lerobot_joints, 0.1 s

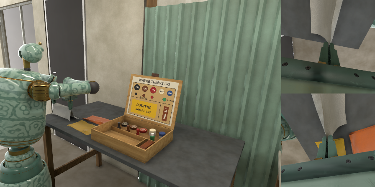R joints 100 16 -92 115 122 -107 40, 382 -11 112, 1 1 -100, 100 5 1, 3. L joints 100 62 -92 138 120 -107 23, 364 233 110, 2 0 -100, -100 -6 -2, 3. Torso joints 256. Base. Camera -344 -1361 599, 74 63 -23, 65 -76 4
{"right_j1.pos": 100.3, "right_j2.pos": 16.2, "right_j3.pos": -91.8, "right_j4.pos": 115.4, "right_j5.pos": 121.9, "right_j6.pos": -107.0, "right_j7.pos": 40.3, "right_grip.pos": 2, "left_j1.pos": 99.7, "left_j2.pos": 62.4, "left_j3.pos": -92.0, "left_j4.pos": 138.0, "left_j5.pos": 119.9, "left_j6.pos": -106.6, "left_j7.pos": 22.9, "left_grip.pos": 2, "t1.pos": 256.1, "forward.pos": 0.0, "left.pos": 0.0, "turn_left.pos": 0.0}

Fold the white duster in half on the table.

{"right_j1.pos": 103.0, "right_j2.pos": 15.9, "right_j3.pos": -89.9, "right_j4.pos": 115.7, "right_j5.pos": 126.1, "right_j6.pos": -108.8, "right_j7.pos": 40.9, "right_grip.pos": 0, "left_j1.pos": 104.1, "left_j2.pos": 62.7, "left_j3.pos": -91.5, "left_j4.pos": 139.1, "left_j5.pos": 126.0, "left_j6.pos": -109.1, "left_j7.pos": 25.5, "left_grip.pos": 0, "t1.pos": 254.8, "forward.pos": -0.2, "left.pos": 0.2, "turn_left.pos": 0.0}
